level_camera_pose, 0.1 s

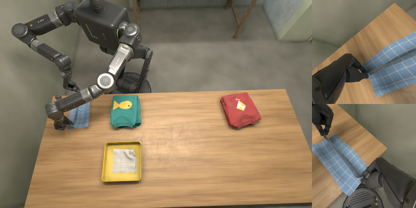R -560 1024 585, 51 84 -16, -81 42 -41, 0, tips 11 41 124, 18 49 125, 6 45 63, -10 43 56, -22 42 51. L -552 1020 338, 42 91 0, 90 -42 15, 0, tips 14 -40 126, 16 -53 126, 6 -45 63, -10 -43 56, -22 -42 51. Base. Camera 1074, -1 91 42, 100 1 0
R360756396551584484419542459000t500500500i500500500m500500500r500500500l500500500 L362755334542591500590458515000t500500500i500500500m500500500r500500500l500500500 B500500500

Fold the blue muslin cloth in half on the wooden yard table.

R359757396552584485420543459000t506521491i503480491m500499500l501500501 L361756334544590500589456515000t503474490i505524489
